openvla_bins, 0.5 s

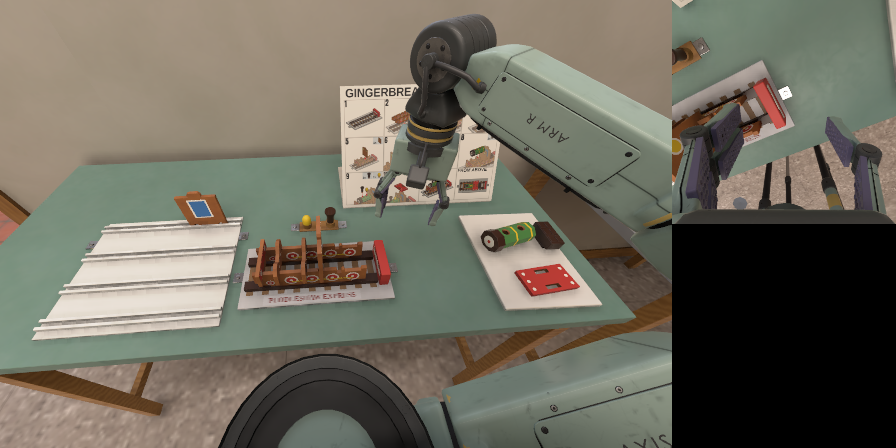R 129 -24 473, 0 68 73, 93 26 -24, 82. Base. Head -5 48. Camera 500, 0 -67 -74

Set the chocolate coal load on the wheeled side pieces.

208 131 150 129 176 180 174 128 128 128 128 128
